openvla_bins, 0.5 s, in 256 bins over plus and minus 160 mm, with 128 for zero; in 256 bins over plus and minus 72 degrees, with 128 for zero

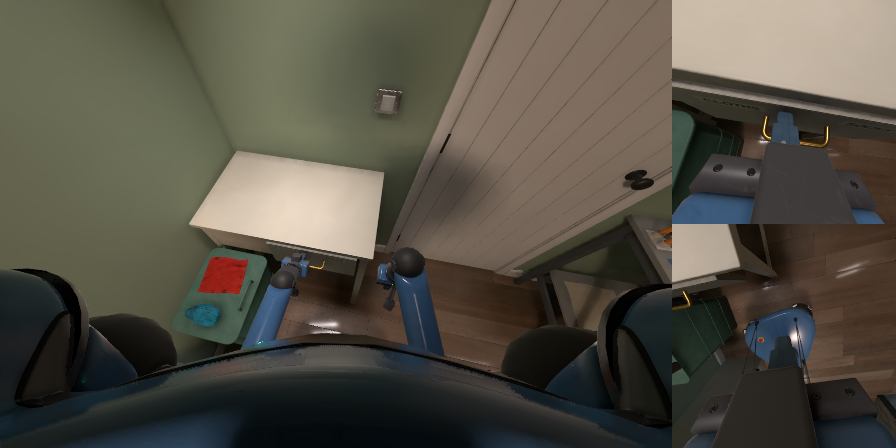R 167 199 732, -2 47 88, 98 19 -8, 0. L -135 137 920, 14 -21 97, 98 18 -10, 0. Base. Head 1 58. Camera 1649, 0 -53 -85

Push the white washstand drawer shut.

128 128 128 128 128 128 0 129 124 131 128 128 128 1 128 128 128 128 128
